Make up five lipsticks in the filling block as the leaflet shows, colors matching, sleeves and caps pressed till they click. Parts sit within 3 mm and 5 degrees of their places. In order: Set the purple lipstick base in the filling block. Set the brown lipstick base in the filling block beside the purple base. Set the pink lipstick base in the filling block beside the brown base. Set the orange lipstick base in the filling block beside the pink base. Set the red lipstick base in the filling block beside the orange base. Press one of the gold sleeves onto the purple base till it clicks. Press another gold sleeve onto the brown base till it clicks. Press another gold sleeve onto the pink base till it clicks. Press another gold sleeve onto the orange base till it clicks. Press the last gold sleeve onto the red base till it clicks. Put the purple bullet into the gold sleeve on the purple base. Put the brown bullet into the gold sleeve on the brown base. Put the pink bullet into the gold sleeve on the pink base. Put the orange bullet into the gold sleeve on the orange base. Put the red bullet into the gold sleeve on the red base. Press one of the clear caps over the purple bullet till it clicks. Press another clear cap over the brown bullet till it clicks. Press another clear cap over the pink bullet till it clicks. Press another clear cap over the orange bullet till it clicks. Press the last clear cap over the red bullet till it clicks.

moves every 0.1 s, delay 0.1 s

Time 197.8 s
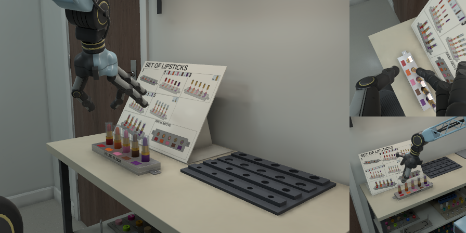C511 R446538492498590544598493517043t500466676i530622660m500532678r470620661e424436356

R498500486i500503498
hold
Ri500504496
R500500500
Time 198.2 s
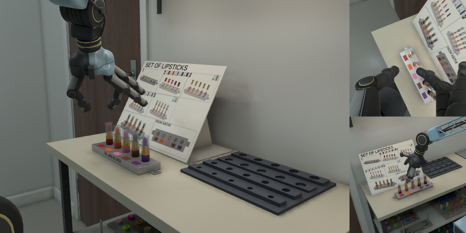C511 R445537486498590544598493517044t500466676i530624658m500533678r470624657e421437349

hold
hold
hold
hold
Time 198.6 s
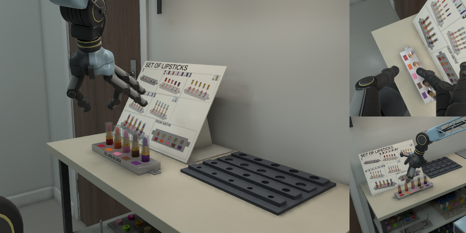C511 R445537485498590544598493517044t500466676i530625657m500533678r470624657e421437349

hold
hold
hold
hold
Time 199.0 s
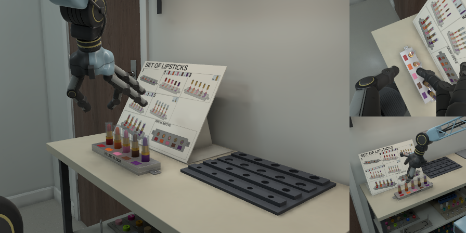C511 R445537485498590544598493517044t500466676i530625657m500533678r470624657e421437349

hold
hold
hold
hold
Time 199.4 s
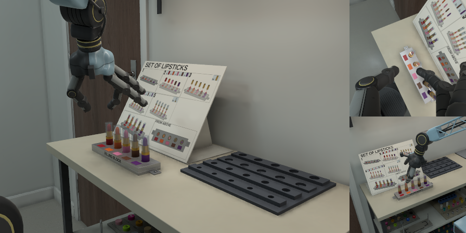C511 R445537485498590544598493517044t500466676i530625657m500533678r470624657e421437349

hold
